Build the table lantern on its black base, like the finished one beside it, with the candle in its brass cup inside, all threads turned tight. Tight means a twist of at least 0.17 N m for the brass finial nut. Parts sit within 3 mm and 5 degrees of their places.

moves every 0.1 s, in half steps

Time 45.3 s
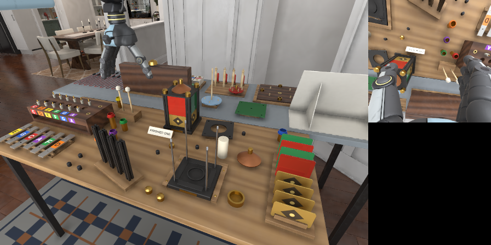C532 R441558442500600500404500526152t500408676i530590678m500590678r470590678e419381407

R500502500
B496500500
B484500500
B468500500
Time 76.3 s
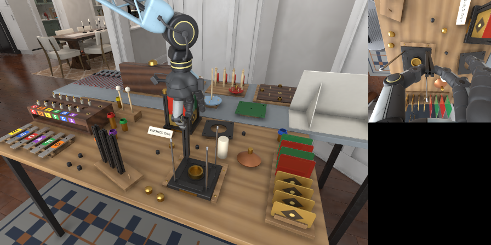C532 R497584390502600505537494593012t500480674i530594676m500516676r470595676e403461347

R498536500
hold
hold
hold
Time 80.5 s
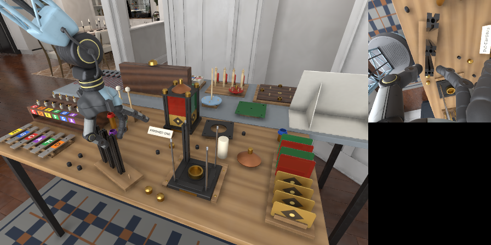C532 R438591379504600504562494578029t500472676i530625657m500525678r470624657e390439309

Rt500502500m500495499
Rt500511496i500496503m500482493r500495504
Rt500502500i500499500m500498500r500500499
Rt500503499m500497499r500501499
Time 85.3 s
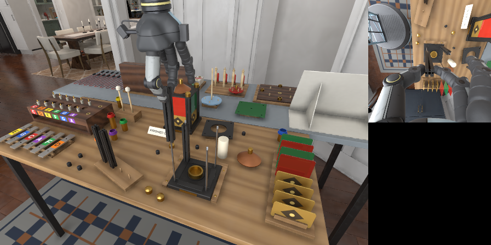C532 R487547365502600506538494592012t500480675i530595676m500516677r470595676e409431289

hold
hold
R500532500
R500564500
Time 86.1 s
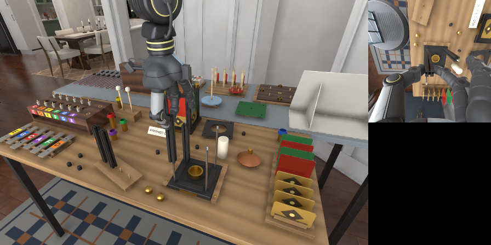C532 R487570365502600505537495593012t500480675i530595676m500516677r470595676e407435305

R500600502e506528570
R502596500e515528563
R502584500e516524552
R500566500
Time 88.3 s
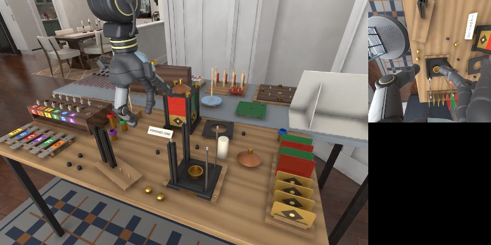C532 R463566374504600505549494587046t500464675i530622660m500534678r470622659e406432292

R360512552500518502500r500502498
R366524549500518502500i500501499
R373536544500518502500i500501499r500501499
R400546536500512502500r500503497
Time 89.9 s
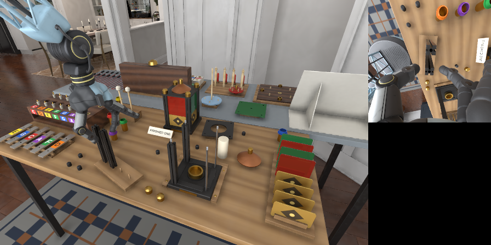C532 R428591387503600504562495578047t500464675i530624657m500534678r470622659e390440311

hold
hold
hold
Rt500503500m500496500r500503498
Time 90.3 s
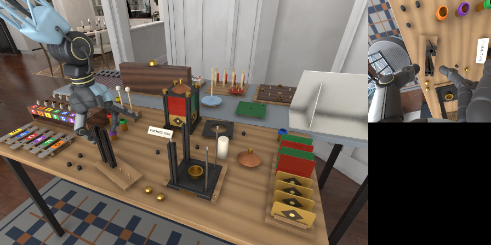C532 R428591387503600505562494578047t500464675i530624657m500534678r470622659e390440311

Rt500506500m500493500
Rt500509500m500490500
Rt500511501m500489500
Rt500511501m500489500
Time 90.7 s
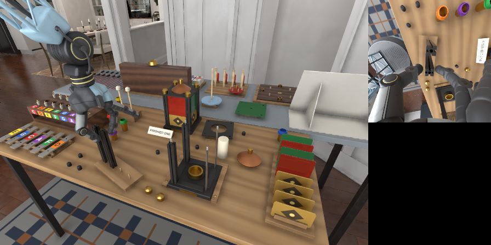C532 R428591387503600505562494578026t500473676i530624657m500523678r470624657e390440311

Rt500506500m500495500
Rt500505500m500496500
Rt500504499m500494498
Rt500512495i500495505m500481492r500494505
Rt500519492i500493506m500471486r500493506
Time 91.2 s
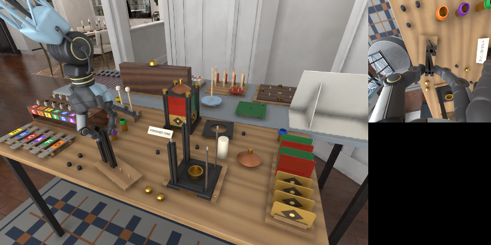C532 R428591387503600505562494578014t500479676i530623659m500517678r470622659e390440311

Ri500493506m500473487r500492506
R500502500i500492506m500474488r500492506
Rt500517493i500492506m500475488r500492506
Ri500492506m500475489r500492505
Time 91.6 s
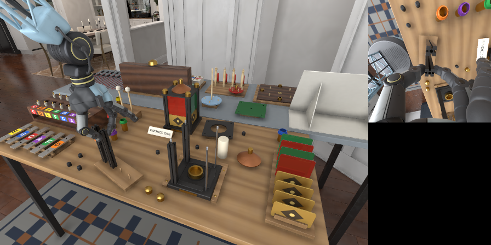C532 R428591387503600505562494578013t500480675i530613667m500516677r470612667e390440311

Rt500516493i500492505m500476489r500492505
R500496500t500516494i500492505r500492505
R500472500i500493504r500492505
R502442500i500493504r500492504
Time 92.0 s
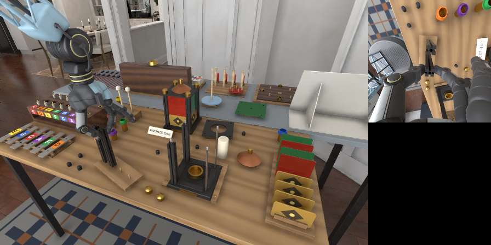C532 R428588387503600505562494578013t500480675i530603672m500516677r470602673e390439310

R514406496500498500500r500493504
R529386490500496500500i500496502r500494503
R552380481500494500500m500477490
R571386472500492500500i500498501
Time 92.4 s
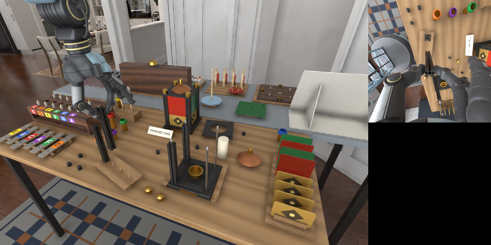C532 R435566384503600506560494580013t500480675i530599675m500517677r470595676e399432293

R590398467498490500500t500515494i500498501
R602408463498488498500
R611422460498488498500
R617430457500488498500
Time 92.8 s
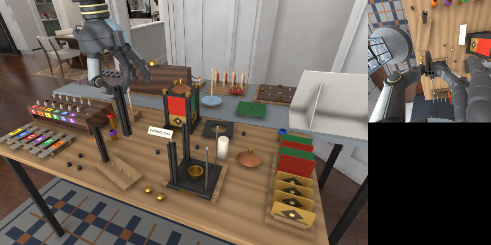C532 R455548376503600505553494585013t500480675i530597676m500517678r470595676e411429278

R621442455500488500500
R623448454500488500500
R626458452498488498500
R628464451498488498500
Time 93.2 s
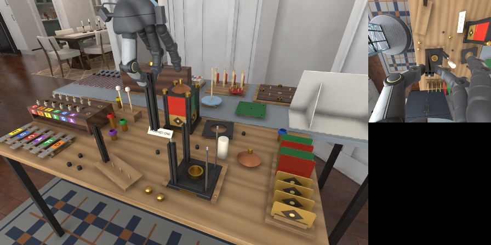C532 R480537367502600506546494589013t500480675i530597676m500517678r470595676e415429274

R627476454498490498500e489504548
R623484454500490498500e486508569
R611500460500492498500e491512580
R604514461500494498500e502518585
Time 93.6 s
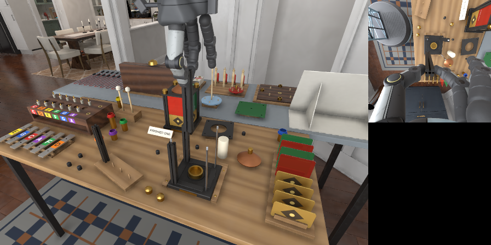C532 R503535358502600506540494592013t500480675i530597676m500517678r470595676e413431286

R585530470500496498500e507520580
R552542483500496498500e507516562
R521538493
R506522497
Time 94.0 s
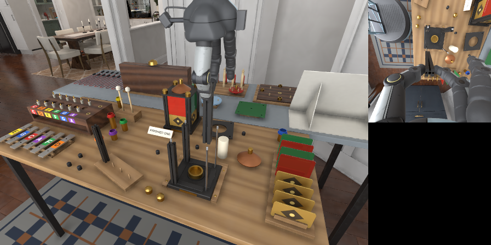C532 R513542355502600506538494592013t500480675i530597676m500517678r470595676e415434300

hold
hold
R498502500
hold
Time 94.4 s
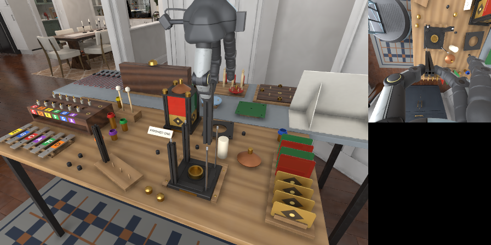C532 R513542355502600506538494592013t500480675i530597676m500517678r470595676e415434300

hold
hold
R498502500
hold
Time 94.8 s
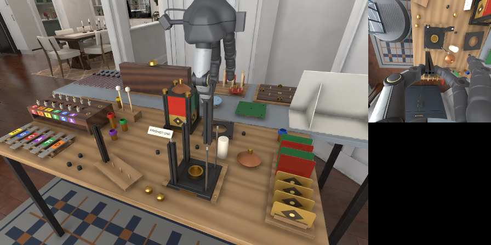C532 R512542355502600506538494592013t500480675i530597676m500517678r470595676e415434300

hold
hold
hold
R500506498
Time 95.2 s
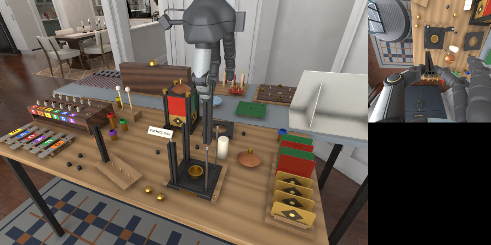C532 R512542355502600506538494592013t500480675i530597676m500517678r470595676e415434300

R500510498
R500514498
R500514498
R500514498
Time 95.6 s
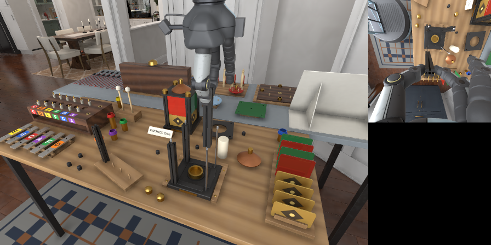C532 R512544354502600506538494592013t500480675i530597676m500517678r470595676e415434300

R500512500
R500512500
R500512500
hold
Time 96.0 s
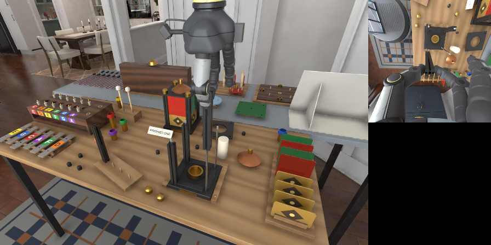C532 R512546354502600506538494592013t500480675i530597676m500517678r470595676e415434301

hold
hold
hold
R500508500
R500532500
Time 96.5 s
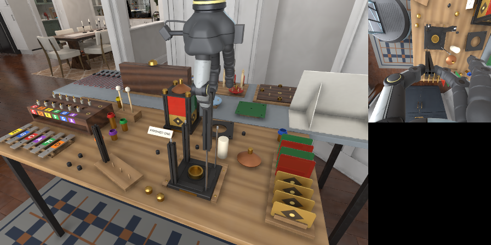C532 R512547354502600506538494592013t500480675i530597676m500517678r470595676e415435302

R500562500
R500586500
R500596500e512522555
R500600500
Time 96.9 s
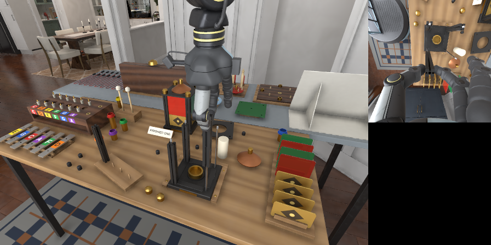C532 R512564354502600505538494592013t500480675i530597676m500517678r470595676e417438310

R500600500
R500600500
R500596498
R498582500
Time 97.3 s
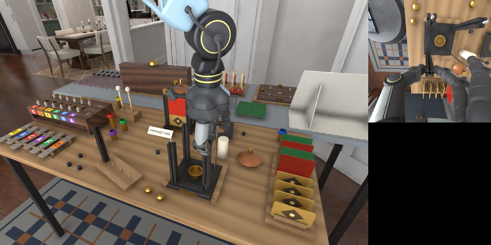C532 R512582354502600505538494592013t500480675i530597676m500517678r470595676e423444322

R500564500e517520532
R500536500
hold
hold
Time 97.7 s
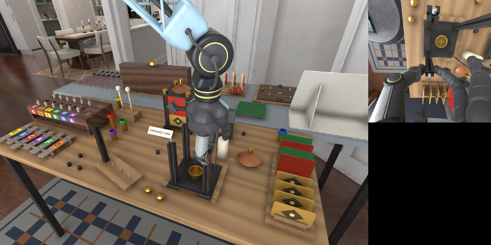C532 R512590354502600506538494592013t500480675i530597676m500517678r470595676e426447327

R498500498
hold
Rt500507498m500488496
R500500500t500499500m500499500
Rm500501500
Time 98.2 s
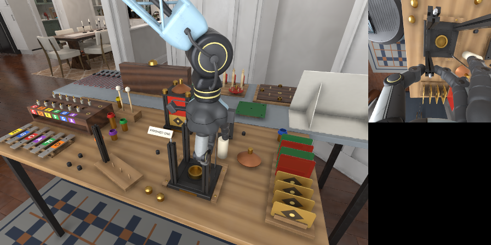C532 R512590354502600506538494592014t500479676i530597676m500517678r470595676e426447327

R500498500
R500482500t500500499m500500499
R500454500t500499499m500500499
R492428503t500495500i500502499m500505500r500502499
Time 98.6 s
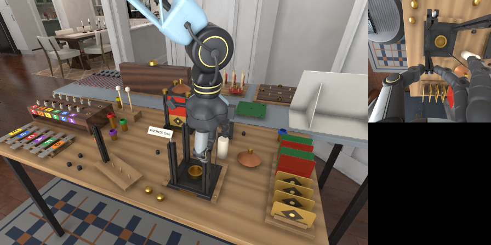C532 R512586354502600506537494592018t500477675i530597676m500519678r470595676e424445324

R477412509500502500500t500491500i500514492m500510500r500515492e454466444
R449420521500504500500t500489500i500517490m500512500r500517491e451462426
R416442536498506500500t500489500i500516490m500511500r500516490e464456404
R391464546498508500500t500493500i500512491r500514490e482458389
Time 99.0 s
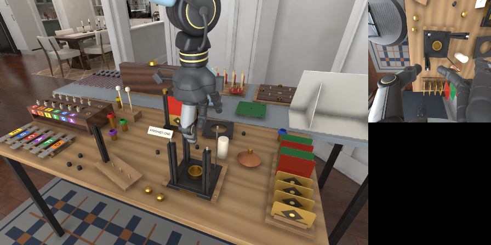C532 R503570358503600506540494592040t500467675i530614666m500531678r470611668e416437309

R378476552498510500500i500509493r500512491e490466398
R370486555500512502500i500507493r500509493e483476424
R369492557500512502500i500505496r500504496
R369498557500512502500i500503497
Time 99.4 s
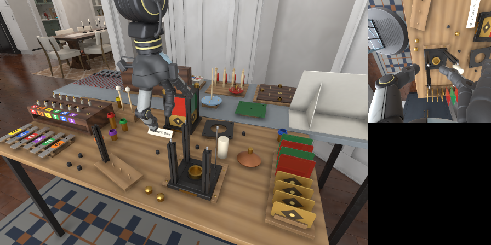C532 R478566369503600505547494588047t500463676i530623658m500534678r470623659e412432294

R371502557500512502500
R370506555500512502500
R370510555500512502500r500501499
R368512555500512502500
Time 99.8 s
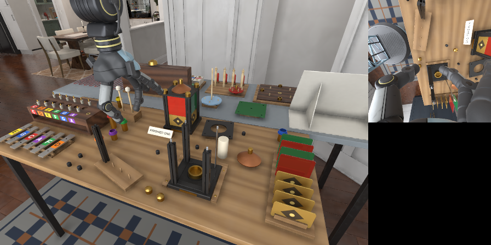C532 R452567380504600505554494584047t500463676i530624657m500534678r470624657e407432292

R370516555500512502500
R374522554500510502500
R382530551500508502500e450514535
R403538542500506502500
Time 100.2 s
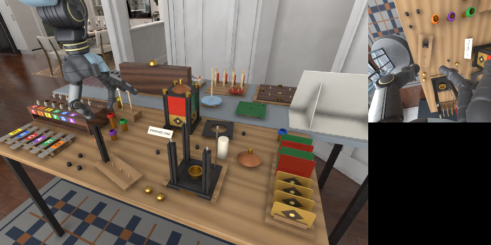C532 R429570389504600504560494580047t500463676i530624657m500534678r470625657e398434298

R437544527502504502500
R472542514
R494526503
hold
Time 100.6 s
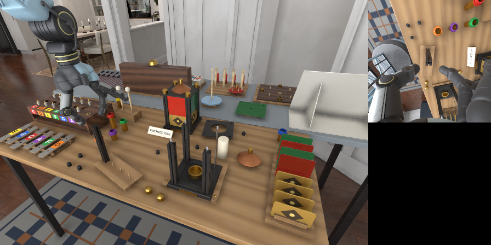C532 R418578394504600505562494579047t500463676i530624657m500534678r470625657e393437304

hold
R502502498500502500500
hold
R500512500
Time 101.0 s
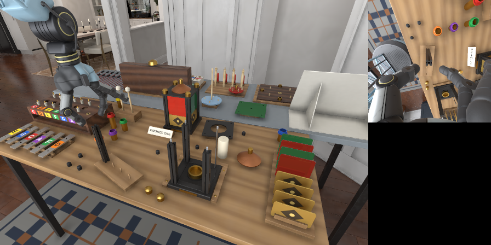C532 R418578394504600505562494578047t500463676i530624657m500534678r470625657e393437304

R500536502
R502560502
R502570500
R502556500
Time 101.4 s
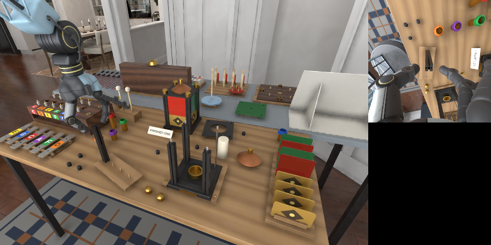C532 R418588394504600504562494578047t500463676i530624657m500534678r470625657e391440311

R500532500
hold
hold
hold
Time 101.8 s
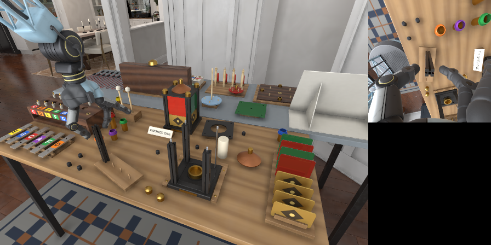C532 R418591394504600505562494578047t500463676i530624657m500534678r470625657e390441314

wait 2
Rt500502500m500498500
Rt500506500m500494500
Rt500509500m500491500
Rt500511500m500489500
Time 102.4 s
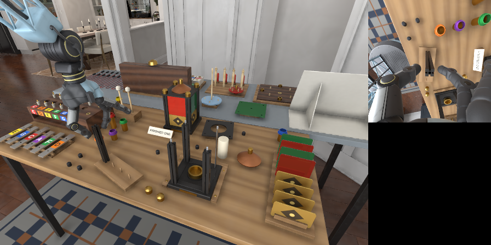C532 R418591395504600505562494578037t500468676i530624657m500529678r470625657e390441314

Rt500511500m500489500
Rt500502500m500498500
Rt500509497i500497503m500486495r500496504
Rt500501500i500501500m500498500r500500501
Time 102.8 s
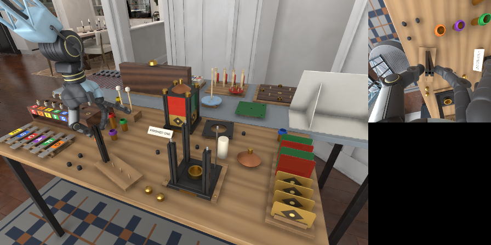C532 R418591394504600505562494578019t500476675i530624657m500519677r470624657e390441314

Rt500503501m500498501
Rt500507498i500498501m500489496r500499500
Rt500518492i500495504m500472486r500496504
Rt500525488i500493506m500462478r500493505
